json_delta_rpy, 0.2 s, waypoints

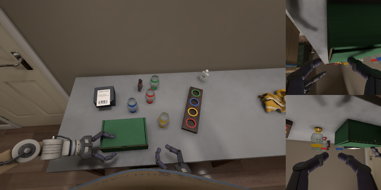R 221 -103 993, 86 25 -44, -28 96 0, 20, tips 0 -19 146, 0 18 146. L 263 123 953, 15 -81 -56, 99 13 8, 59, tips 0 40 145, 0 -36 147. Base. Head -4 54. Camera 84 -4 1586, 59 -4 -81, -7 -100 0

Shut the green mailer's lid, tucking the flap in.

{"right": {"position": {"x": -0.1, "y": 0.1, "z": 0.0}, "thumb": {"thumb_x": 0.0, "thumb_y": -0.4, "thumb_z": 0.0}, "index": {"index_x": 0.0, "index_y": 0.7, "index_z": 0.1}}, "left": {"position": {"x": -0.4, "y": -0.2, "z": -6.2}, "rotation": {"roll": 0.1, "pitch": 0.5, "yaw": 0.0}, "thumb": {"thumb_x": 0.0, "thumb_y": -1.4, "thumb_z": 0.0}, "index": {"index_x": 0.0, "index_y": 0.1, "index_z": 0.3}}}
